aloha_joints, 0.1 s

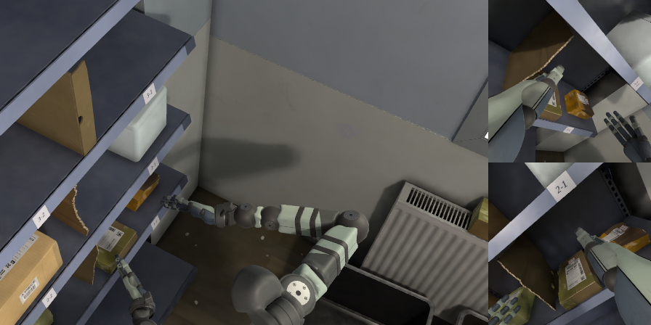R joints 105 107 54 122 -5 -9 -13, 459 -329 201, 45 89 -8, 88 -45 -15, 23, tips 47 87 62, 23 120 81, 3 126 89, -15 122 81. L joints 103 7 48 112 -31 47 17, 453 -182 206, 4 -100 -1, -97 -4 23, 25, tips 47 -87 62, 22 -120 82, 3 -128 86, -15 -122 81. Torso joints 636. Camera 2 474 1715, 20 -57 -80, -88 -46 10
[1.802, 0.127, 0.843, 1.959, -0.536, 0.827, 0.303, 0.31, 0.047, -0.087, 0.062, 0.022, -0.120, 0.082, 0.003, -0.128, 0.086, -0.015, -0.122, 0.081, 1.830, 1.860, 0.940, 2.126, -0.089, -0.162, -0.220, 0.29, 0.047, 0.087, 0.062, 0.023, 0.120, 0.081, 0.003, 0.126, 0.089, -0.015, 0.122, 0.081, 0.636]

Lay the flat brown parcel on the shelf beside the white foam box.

[1.818, 0.134, 0.858, 1.967, -0.507, 0.827, 0.326, 0.30, 0.047, -0.087, 0.062, 0.022, -0.120, 0.082, 0.004, -0.128, 0.086, -0.015, -0.123, 0.081, 1.838, 1.869, 0.962, 2.136, -0.061, -0.157, -0.211, 0.29, 0.046, 0.087, 0.062, 0.023, 0.120, 0.081, 0.003, 0.129, 0.086, -0.015, 0.124, 0.080, 0.608]
